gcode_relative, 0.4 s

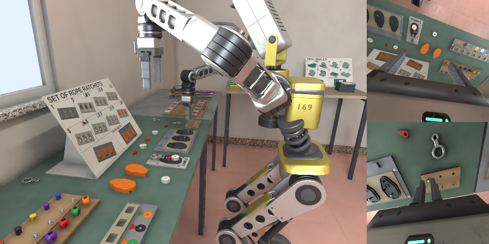R 425 -172 53, 0 0 -100, 8 -100 0, 15. L 390 330 313, 0 0 -100, -17 99 0, 110. Base. Camera 89 1001 425, 28 -91 -31, -96 -29 0

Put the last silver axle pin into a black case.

T1 G91 G1 X0.0 Y-0.1 Z-16.6 A0.0 B0.0 C0.5 S14.6
